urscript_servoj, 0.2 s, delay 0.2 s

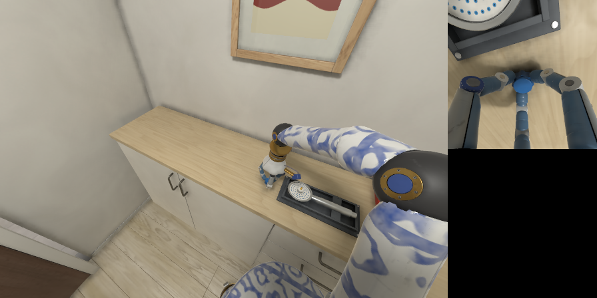R joints 0 29 39 100 -20 58 -87, 459 224 17, 0 0 -100, -68 73 1, 25, tips 0 -20 146, 18 10 146, -19 10 146. Torso joints 468. Base. Camera 12 192 596, 63 36 -69, 49 -87 0
servoj([0.0056, 0.5001, 0.6751, 1.7501, -0.3531, 1.0195, -1.5222])
rq_move(210)
set_thumb([0.000, -0.020, 0.146])
set_index([0.018, 0.010, 0.146])
set_middle([-0.019, 0.010, 0.146])
set_torso([0.468])
set_base([0.000, 0.000, 0.0000])

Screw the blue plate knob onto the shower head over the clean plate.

servoj([0.0314, 0.4614, 0.7122, 1.7104, -0.3372, 1.0970, -1.6217])
rq_move(237)
set_thumb([0.000, -0.011, 0.142])
set_index([0.006, 0.003, 0.140])
set_middle([-0.006, 0.004, 0.140])
set_base([0.000, 0.000, -0.0001])
